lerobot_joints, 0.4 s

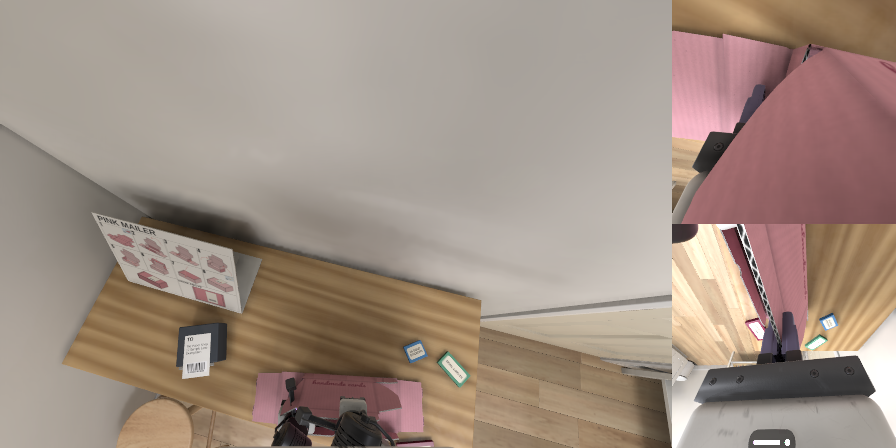R joints -24 18 -66 128 -16 -101 -24, 41 -33 235, 1 -1 -100, 100 -5 1, 2. L joints -48 -5 -15 88 -42 -23 37, 39 100 29, 41 -2 -91, -5 -100 0, 44. Torso joints 735. Base. Head 0 69. Camera 216 0 978, 36 0 -93, 0 -100 0
{"right_j1.pos": -24.3, "right_j2.pos": 18.5, "right_j3.pos": -65.8, "right_j4.pos": 127.9, "right_j5.pos": -15.9, "right_j6.pos": -101.4, "right_j7.pos": -24.0, "right_grip.pos": 2, "left_j1.pos": -48.0, "left_j2.pos": -5.1, "left_j3.pos": -15.3, "left_j4.pos": 88.4, "left_j5.pos": -41.7, "left_j6.pos": -22.5, "left_j7.pos": 37.1, "left_grip.pos": 47, "t1.pos": 734.6, "forward.pos": 0.0, "left.pos": 0.0, "turn_left.pos": 0.0, "pan.pos": 0.0, "tilt.pos": 68.8}

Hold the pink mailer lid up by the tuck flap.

{"right_j1.pos": -24.2, "right_j2.pos": 18.7, "right_j3.pos": -65.6, "right_j4.pos": 128.1, "right_j5.pos": -14.8, "right_j6.pos": -101.2, "right_j7.pos": -24.5, "right_grip.pos": 0, "left_j1.pos": -48.0, "left_j2.pos": -6.5, "left_j3.pos": -13.7, "left_j4.pos": 87.2, "left_j5.pos": -44.1, "left_j6.pos": -20.2, "left_j7.pos": 38.2, "left_grip.pos": 4, "t1.pos": 734.0, "forward.pos": 0.0, "left.pos": 0.2, "turn_left.pos": 0.0, "pan.pos": -0.1, "tilt.pos": 68.8}
